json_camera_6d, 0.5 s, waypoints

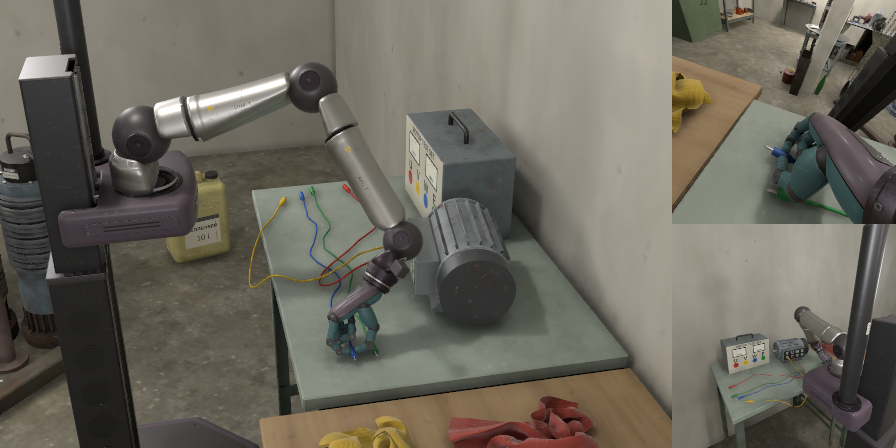R 31 248 1682, 7 99 9, -99 8 -11, 0, tips 19 36 106, 19 55 108, 7 43 64, -10 41 57, -22 41 52. Base. Camera 1010, -2 -89 -46
{"arm": {"position": [0.031, 0.248, 1.682], "rotation": [0.121, 0.077, -0.990, -0.990, 0.082, -0.115], "gripper": 0.000, "thumb": [0.019, 0.036, 0.106], "index": [0.019, 0.055, 0.108], "middle": [0.007, 0.043, 0.064], "ring": [-0.010, 0.041, 0.057], "little": [-0.022, 0.041, 0.052]}, "base": [0.000, 0.000, 0.000]}

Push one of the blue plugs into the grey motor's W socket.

{"arm": {"position": [0.045, 0.171, 1.726], "rotation": [0.461, 0.115, -0.880, -0.857, 0.317, -0.407], "gripper": 0.000, "thumb": [0.019, 0.047, 0.099], "index": [0.022, 0.042, 0.099], "middle": [0.007, 0.045, 0.062], "ring": [-0.010, 0.042, 0.055], "little": [-0.022, 0.043, 0.050]}, "base": [-0.001, 0.000, 0.000]}
